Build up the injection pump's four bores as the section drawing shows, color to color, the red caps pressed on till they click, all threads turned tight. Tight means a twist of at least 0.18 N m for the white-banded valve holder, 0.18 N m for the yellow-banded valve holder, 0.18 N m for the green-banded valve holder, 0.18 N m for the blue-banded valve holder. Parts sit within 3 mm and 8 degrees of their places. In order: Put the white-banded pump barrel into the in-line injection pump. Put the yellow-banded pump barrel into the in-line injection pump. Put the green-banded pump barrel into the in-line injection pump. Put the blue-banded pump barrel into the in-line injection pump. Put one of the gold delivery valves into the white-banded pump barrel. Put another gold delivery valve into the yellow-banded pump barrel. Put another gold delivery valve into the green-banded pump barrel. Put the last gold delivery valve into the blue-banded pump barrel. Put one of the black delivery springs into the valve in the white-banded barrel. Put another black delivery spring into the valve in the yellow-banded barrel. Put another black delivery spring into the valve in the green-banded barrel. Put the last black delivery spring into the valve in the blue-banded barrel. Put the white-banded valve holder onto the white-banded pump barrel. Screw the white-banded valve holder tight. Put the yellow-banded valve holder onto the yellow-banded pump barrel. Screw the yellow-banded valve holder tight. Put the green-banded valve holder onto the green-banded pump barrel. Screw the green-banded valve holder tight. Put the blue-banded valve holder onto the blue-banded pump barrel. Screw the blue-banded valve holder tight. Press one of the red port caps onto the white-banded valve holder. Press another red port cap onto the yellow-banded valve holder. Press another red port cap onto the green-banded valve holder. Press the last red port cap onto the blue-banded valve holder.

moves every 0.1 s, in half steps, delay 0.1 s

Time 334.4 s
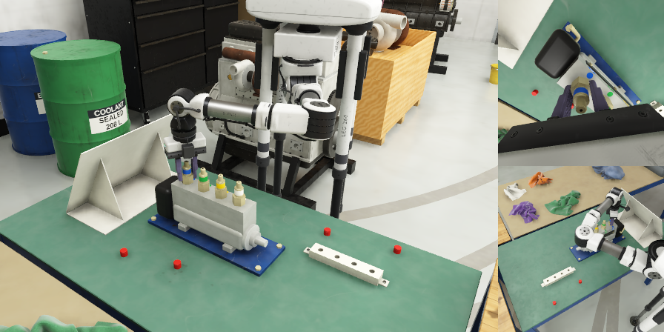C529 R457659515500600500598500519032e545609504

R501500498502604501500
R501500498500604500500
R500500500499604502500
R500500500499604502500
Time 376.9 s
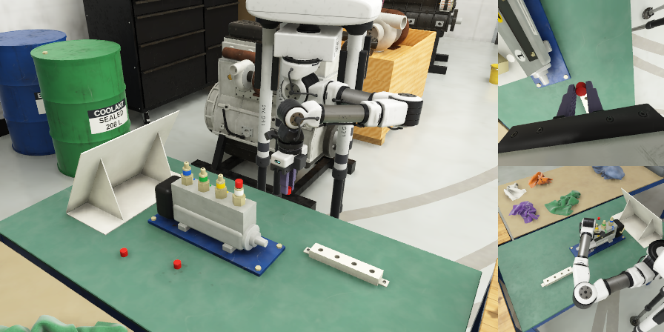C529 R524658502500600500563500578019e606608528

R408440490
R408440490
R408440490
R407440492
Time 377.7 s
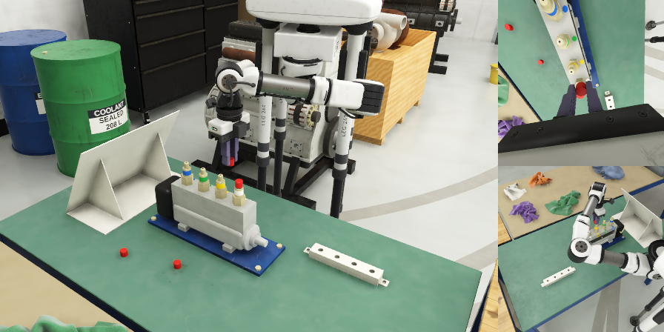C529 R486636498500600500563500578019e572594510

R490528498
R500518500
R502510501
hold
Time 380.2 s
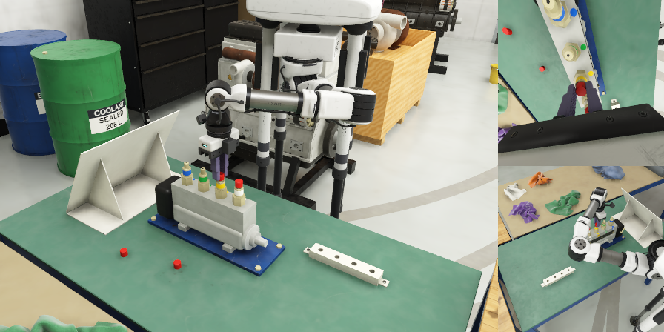C529 R482648498500600499563501578019e571599509

R500510500503500499500
hold
hold
R500506500
R498500499
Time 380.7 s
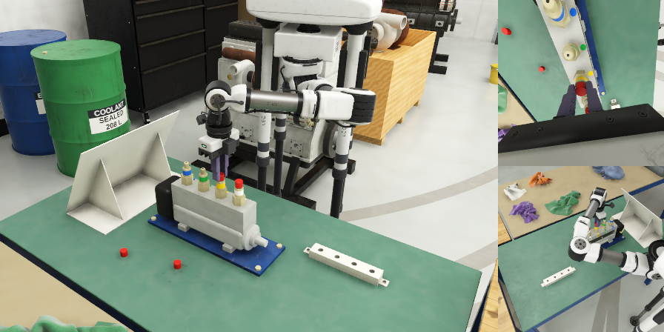C529 R482648498500600500563500578019e570599509

R498498499
R498496499
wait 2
R500500500
hold
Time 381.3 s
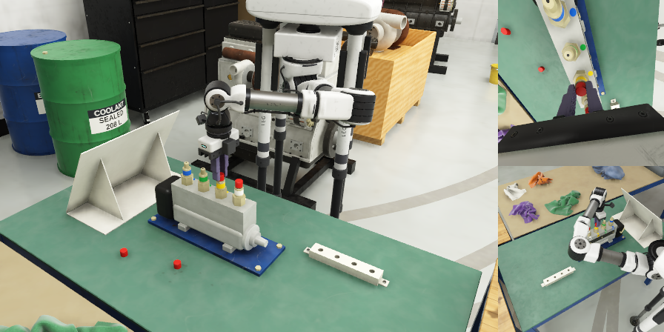C529 R482648498500600500563500578019e570599509

hold
hold
R500500500500500500516
hold
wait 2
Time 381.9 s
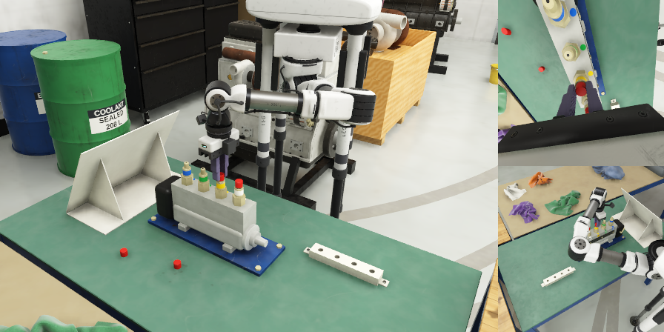C529 R482648498500600500563500578033e570599509

hold
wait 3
R500478500
R497456497
R485444484501498503500
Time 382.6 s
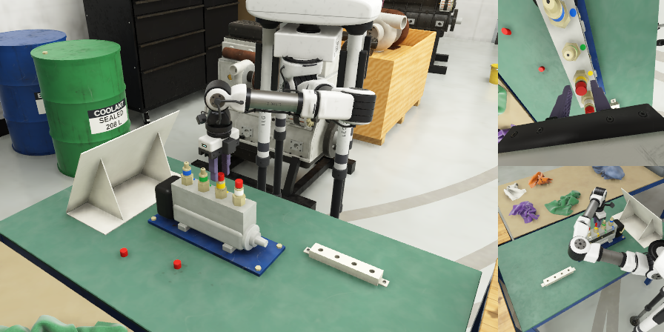C529 R482644498500600500563500578035e570597509

R471452471503498503500
R460498457505498504500
R450550446505496504500
R447576443506496507500
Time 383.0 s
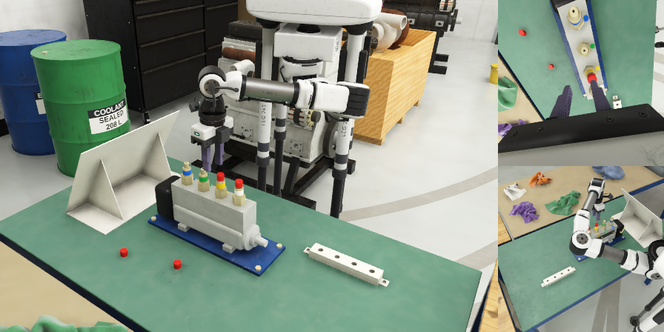C529 R475640491497600503562500579035e562598507

R445580442505496509500
R447578443505496509500
R446580444505496509500
R449586448505496509500
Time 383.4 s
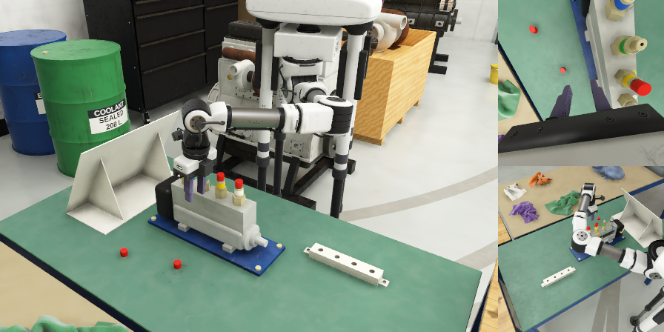C529 R464656478491599507559499581035e551609504

R456592453505496509500
R467598463503496508500
R475600473504496506500
R484590486502496505500
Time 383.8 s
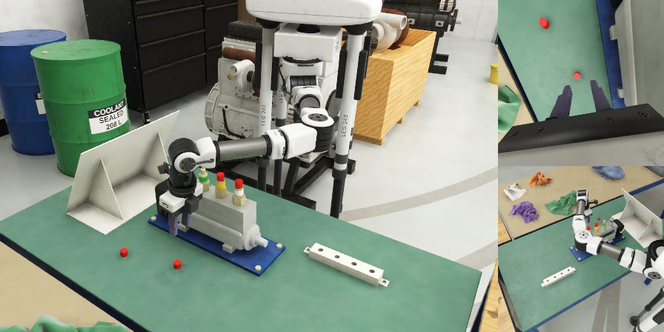C529 R455676469485598511557499582035e542620503

R492574494500498504500
R497552497
R500534500
R500518500
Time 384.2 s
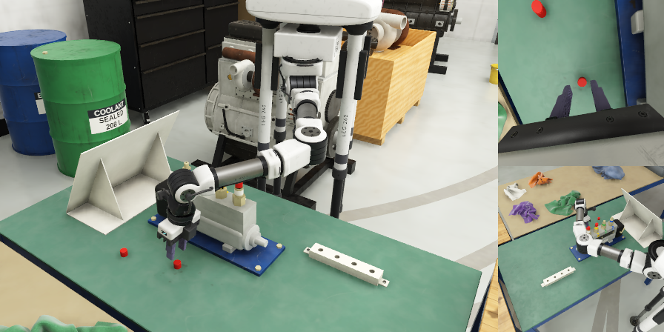C529 R453690467483598512556500583035e541627504

R500510500
hold
hold
hold
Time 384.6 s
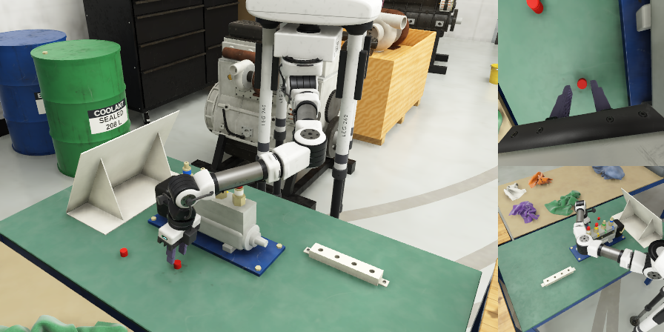C529 R453692467483598512556500583035e541628504

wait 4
R499516502
R499532502
R501534503
R500526500
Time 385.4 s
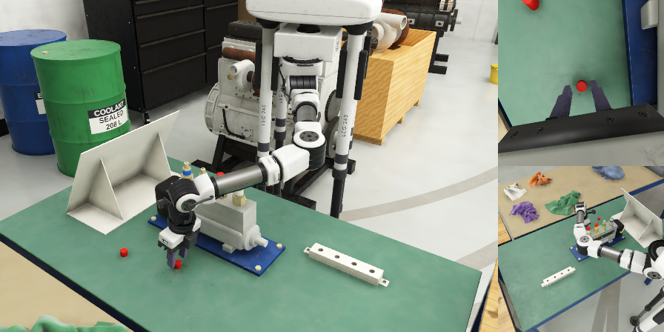C529 R453697468483598512556500583035e541630505

R500516500
R500508500
hold
hold
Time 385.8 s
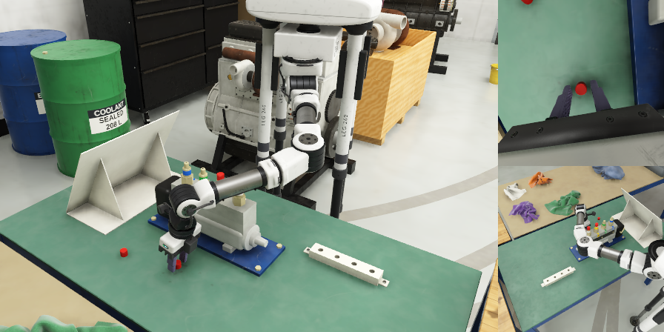C529 R453699468483598512556500583035e541631505

R500500500500500500465
hold
hold
hold
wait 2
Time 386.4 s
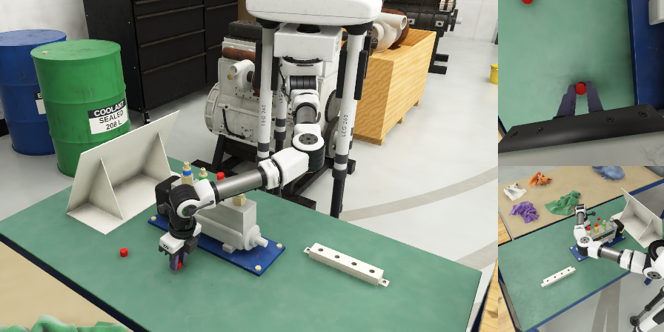C529 R453699468483598512556500583020e541631505

hold
hold
R500482500
R500460500
R503432503
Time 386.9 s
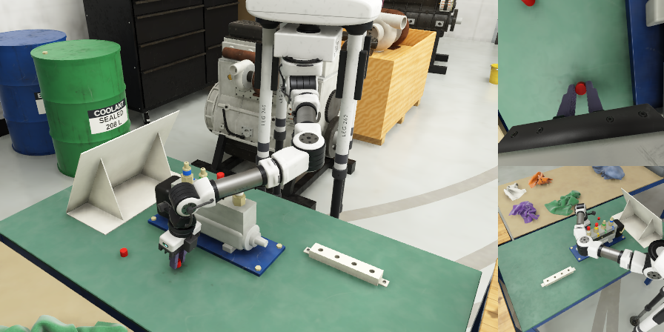C529 R453695468483598512556500583019e541629504

R505412509
R511402518
R515400529
R520404538
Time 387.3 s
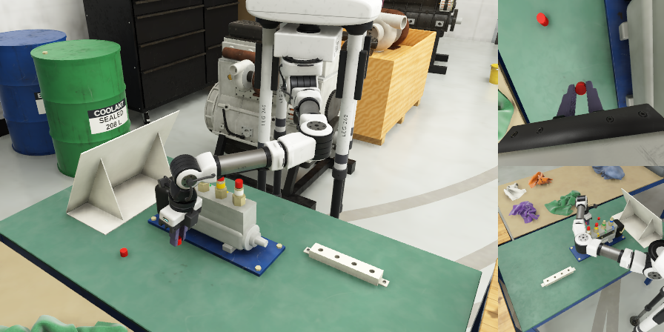C529 R456675472483598511556500583019e547619503

R524410548e539466501
R529418557e544468505
R532424563
R535428567
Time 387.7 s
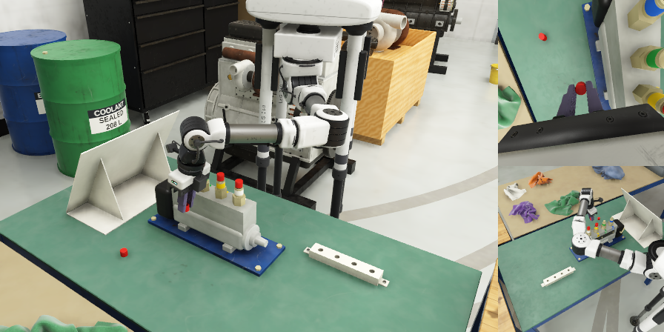C529 R462657484483598511556501583019e556611504

R536426570
R535430571
R533436566502500501500
R530454555
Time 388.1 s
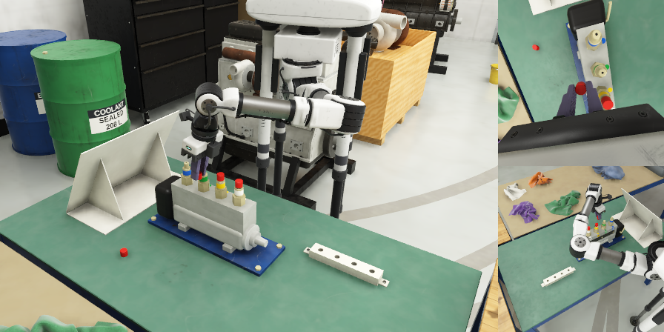C529 R469642499483598511556501583019e566603507

R521476545
R512500526
R505516509
R500516500
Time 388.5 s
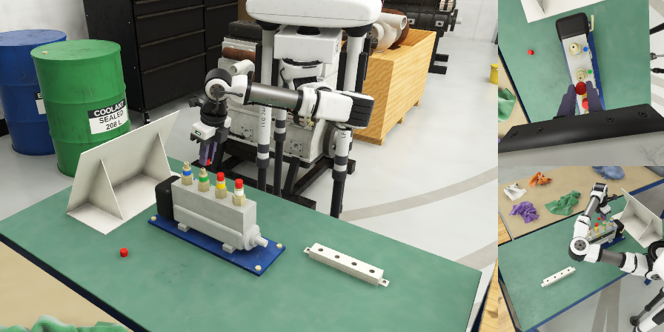C529 R472640505483598511556500583019e569602508

R498508499
hold
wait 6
R499502502
R496504505
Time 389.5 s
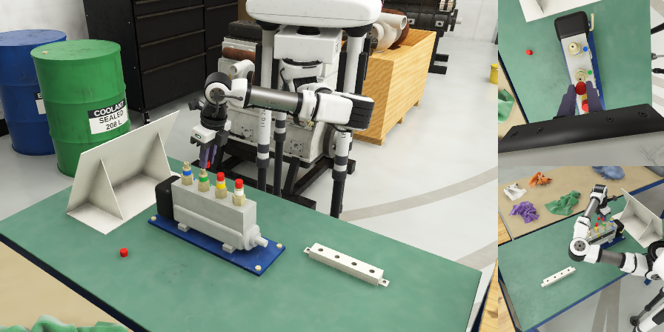C529 R472641505483598511556500583019e569603508

R491504505
R490504507
R490504507
R493504506
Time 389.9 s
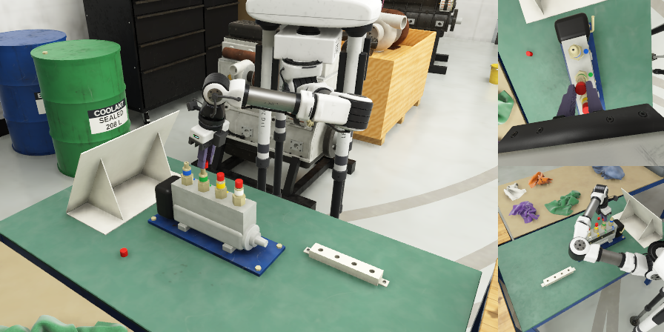C529 R470642506483598511556500583019e568603508

R497508503
R497510501
R500510500
R500512500
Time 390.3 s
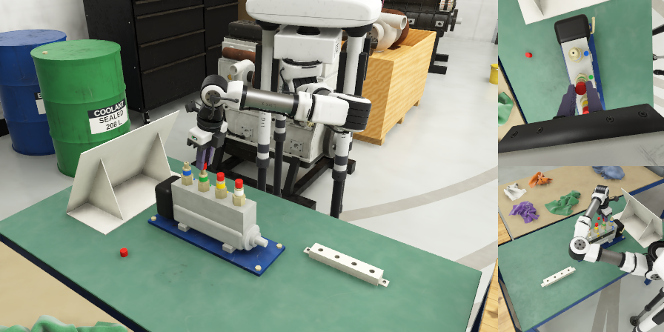C529 R470644507483598512556500583019e567604507

R500512500
R500514500
R500512500
R500510500
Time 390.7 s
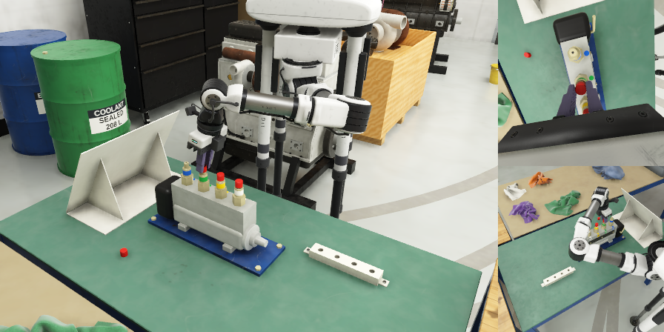C529 R470647507483598511556500583019e568605507

R500510500
R500512500
R500512500
R500510500501500498500
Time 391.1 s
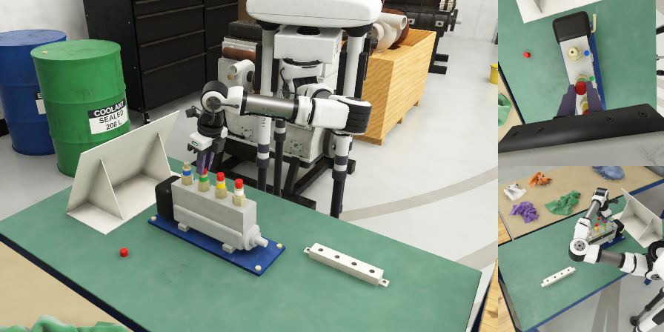C529 R469648507482598511556501583020e568605507

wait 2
R500506500
R500502500
R500500500
R500498500
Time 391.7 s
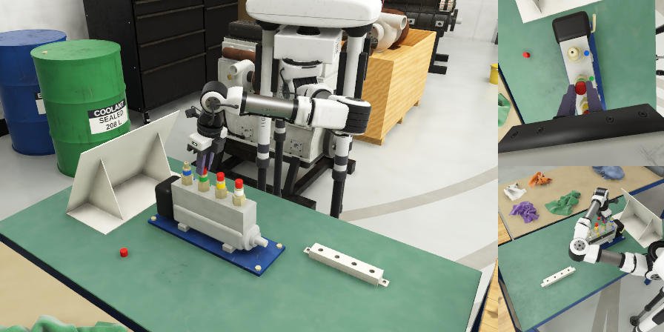C529 R469648507483598512556500583019e568605507

hold
hold
R500498500500500500515
hold
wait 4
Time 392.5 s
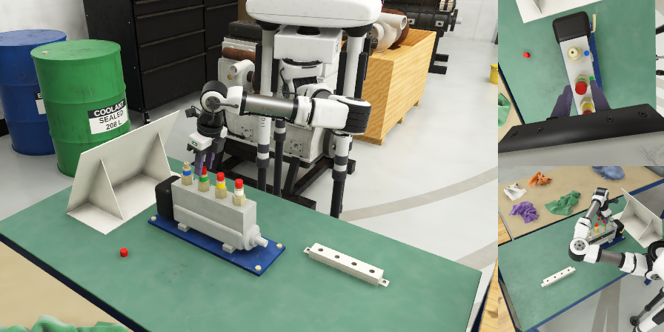C529 R469647507483598512556500583034e568605507

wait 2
R500480500
R496464498500498500500
R478462490500490500500
R457472478500480500500
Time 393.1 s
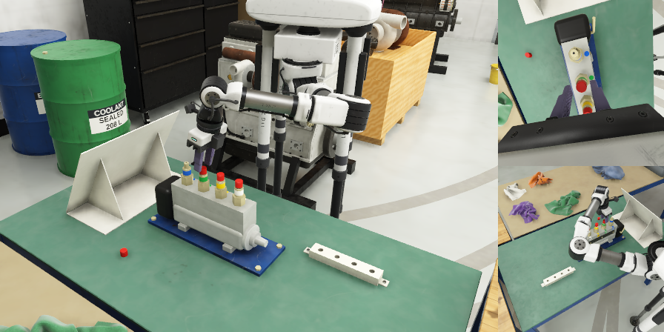C529 R469642507483598511554500584034e565602507

R437506469500470500500
R422544464500464500500
R416560461500460500500
R417562460500456500500
